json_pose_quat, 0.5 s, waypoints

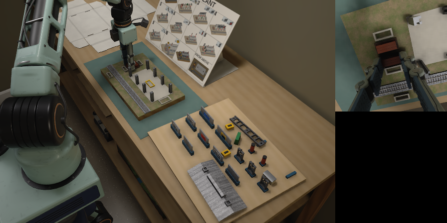R 453 440 51, 0 0 -100, -2 -100 0, 33. Base. Camera 22 -524 871, 37 58 -73, 83 -55 -2
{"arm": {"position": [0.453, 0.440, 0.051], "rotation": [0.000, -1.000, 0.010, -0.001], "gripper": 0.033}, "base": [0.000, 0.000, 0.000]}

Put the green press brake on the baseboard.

{"arm": {"position": [0.453, 0.440, 0.053], "gripper": 0.048}}
